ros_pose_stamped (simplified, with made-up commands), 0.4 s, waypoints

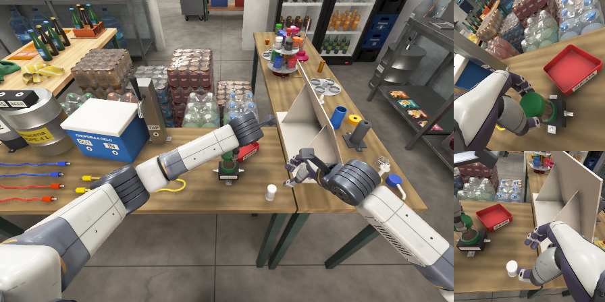R 529 -108 144, 9 49 -87, 98 -19 0, 46, tips 15 16 124, 24 77 125, 6 77 125, -10 40 66, -21 39 60. L 609 89 116, 0 0 -100, -75 -66 1, 44, tips 16 -16 124, 24 -75 125, 5 -74 125, -10 -43 56, -22 -42 51. Base. Head 10 48. Camera 127 13 661, 67 11 -74, 17 -99 0
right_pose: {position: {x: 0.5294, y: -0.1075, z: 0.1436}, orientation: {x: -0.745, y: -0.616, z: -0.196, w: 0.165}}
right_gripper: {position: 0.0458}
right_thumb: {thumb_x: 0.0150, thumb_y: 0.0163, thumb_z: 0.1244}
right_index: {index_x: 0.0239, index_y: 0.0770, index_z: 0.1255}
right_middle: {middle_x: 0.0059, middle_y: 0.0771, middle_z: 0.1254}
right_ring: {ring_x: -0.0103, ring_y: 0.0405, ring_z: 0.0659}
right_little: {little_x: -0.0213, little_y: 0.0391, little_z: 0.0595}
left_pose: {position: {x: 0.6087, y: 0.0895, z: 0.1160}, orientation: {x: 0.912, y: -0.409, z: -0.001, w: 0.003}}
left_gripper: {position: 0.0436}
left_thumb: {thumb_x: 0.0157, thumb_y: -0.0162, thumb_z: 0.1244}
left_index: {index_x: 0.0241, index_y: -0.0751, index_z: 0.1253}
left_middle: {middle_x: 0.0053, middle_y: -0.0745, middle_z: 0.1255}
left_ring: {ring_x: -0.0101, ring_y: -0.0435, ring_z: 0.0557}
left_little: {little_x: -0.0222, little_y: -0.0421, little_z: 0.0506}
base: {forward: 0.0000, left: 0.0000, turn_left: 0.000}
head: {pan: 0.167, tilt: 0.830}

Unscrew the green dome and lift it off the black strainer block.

right_pose: {position: {x: 0.5298, y: -0.1077, z: 0.1435}, orientation: {x: -0.745, y: -0.616, z: -0.196, w: 0.165}}
right_gripper: {position: 0.0453}
right_thumb: {thumb_x: 0.0151, thumb_y: 0.0163, thumb_z: 0.1244}
right_middle: {middle_x: 0.0060, middle_y: 0.0769, middle_z: 0.1249}
right_ring: {ring_x: -0.0103, ring_y: 0.0407, ring_z: 0.0658}
right_little: {little_x: -0.0206, little_y: 0.0393, little_z: 0.0601}
left_pose: {position: {x: 0.6086, y: 0.0876, z: 0.1161}, orientation: {x: 0.993, y: -0.122, z: -0.002, w: -0.002}}
left_gripper: {position: 0.0283}
left_thumb: {thumb_x: 0.0206, thumb_y: -0.0623, thumb_z: 0.1074}
left_index: {index_x: 0.0210, index_y: -0.0511, index_z: 0.1185}
left_middle: {middle_x: 0.0050, middle_y: -0.0496, middle_z: 0.1153}
left_ring: {ring_x: -0.0102, ring_y: -0.0437, ring_z: 0.0556}
left_little: {little_x: -0.0218, little_y: -0.0421, little_z: 0.0505}
base: {forward: 0.0000, left: -0.0002, turn_left: 0.000}
